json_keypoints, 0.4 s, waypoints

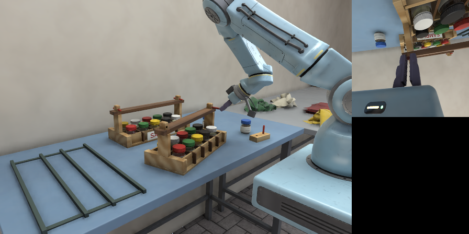R 527 -115 149, 68 19 -70, -27 96 0, 7. Base. Camera -93 696 383, 72 -64 -26, -67 -75 0
{"arm": {"points": [445.4, -138.5, 233.4, 531.0, -128.3, 148.8, 523.8, -102.5, 148.9]}, "base": [0.0, 0.0, 0.000]}

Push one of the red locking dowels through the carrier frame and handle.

{"arm": {"points": [456.0, -134.7, 234.1, 540.1, -122.4, 148.7, 534.6, -102.2, 148.8]}, "base": [0.0, 0.3, 0.000]}
